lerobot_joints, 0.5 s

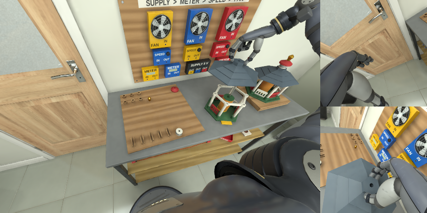R joints 97 88 -72 74 117 -93 -38, 428 -551 337, -9 15 -98, 83 56 1, 37, tips 15 21 124, 23 72 125, 7 72 125, -10 43 56, -22 42 51. L joints 90 87 -64 131 82 -83 44, 421 339 312, 0 0 -100, -100 0 0, 96, tips 15 12 123, 21 -106 124, 4 -106 125, -13 -107 122, -28 -104 102. Torso joints 709. Base. Camera 121 -33 597, 59 -27 -76, -41 -91 0
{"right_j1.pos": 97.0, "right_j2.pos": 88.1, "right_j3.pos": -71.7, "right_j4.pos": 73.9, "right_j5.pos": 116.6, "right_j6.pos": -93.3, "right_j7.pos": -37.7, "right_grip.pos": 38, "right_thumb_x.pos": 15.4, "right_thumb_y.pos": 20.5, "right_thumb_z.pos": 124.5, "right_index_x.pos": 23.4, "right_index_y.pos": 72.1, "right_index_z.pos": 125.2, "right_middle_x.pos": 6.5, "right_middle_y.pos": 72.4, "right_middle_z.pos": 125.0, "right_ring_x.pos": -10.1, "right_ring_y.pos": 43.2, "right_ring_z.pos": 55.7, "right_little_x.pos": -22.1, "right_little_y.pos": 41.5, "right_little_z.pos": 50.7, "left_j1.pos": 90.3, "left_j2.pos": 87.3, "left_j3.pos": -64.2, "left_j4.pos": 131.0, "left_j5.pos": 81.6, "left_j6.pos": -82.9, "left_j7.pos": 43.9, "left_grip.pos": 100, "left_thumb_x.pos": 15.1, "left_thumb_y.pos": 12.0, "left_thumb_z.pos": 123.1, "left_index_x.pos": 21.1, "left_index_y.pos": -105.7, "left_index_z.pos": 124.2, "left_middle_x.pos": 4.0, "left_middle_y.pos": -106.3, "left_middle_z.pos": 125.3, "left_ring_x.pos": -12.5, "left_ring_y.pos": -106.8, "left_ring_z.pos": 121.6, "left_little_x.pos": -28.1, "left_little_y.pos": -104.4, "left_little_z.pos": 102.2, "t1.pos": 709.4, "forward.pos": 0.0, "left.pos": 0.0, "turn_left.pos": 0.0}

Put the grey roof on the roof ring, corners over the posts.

{"right_j1.pos": 95.3, "right_j2.pos": 90.9, "right_j3.pos": -71.4, "right_j4.pos": 67.9, "right_j5.pos": 116.1, "right_j6.pos": -94.7, "right_j7.pos": -43.7, "right_grip.pos": 23, "right_thumb_x.pos": 16.3, "right_thumb_y.pos": 36.0, "right_thumb_z.pos": 121.3, "right_index_x.pos": 22.6, "right_index_y.pos": 64.0, "right_index_z.pos": 123.4, "right_middle_x.pos": 6.3, "right_middle_y.pos": 65.2, "right_middle_z.pos": 123.0, "right_ring_x.pos": -10.4, "right_ring_y.pos": 42.6, "right_ring_z.pos": 56.0, "right_little_x.pos": -21.6, "right_little_y.pos": 41.6, "right_little_z.pos": 51.0, "left_j1.pos": 90.3, "left_j2.pos": 87.4, "left_j3.pos": -64.2, "left_j4.pos": 131.1, "left_j5.pos": 81.7, "left_j6.pos": -82.8, "left_j7.pos": 43.9, "left_grip.pos": 100, "left_thumb_x.pos": 15.1, "left_thumb_y.pos": 12.0, "left_thumb_z.pos": 123.1, "left_index_x.pos": 21.1, "left_index_y.pos": -105.7, "left_index_z.pos": 124.2, "left_middle_x.pos": 4.0, "left_middle_y.pos": -106.3, "left_middle_z.pos": 125.3, "left_ring_x.pos": -12.5, "left_ring_y.pos": -106.8, "left_ring_z.pos": 121.6, "left_little_x.pos": -28.1, "left_little_y.pos": -104.4, "left_little_z.pos": 102.2, "t1.pos": 709.5, "forward.pos": -0.2, "left.pos": 0.0, "turn_left.pos": 0.0}
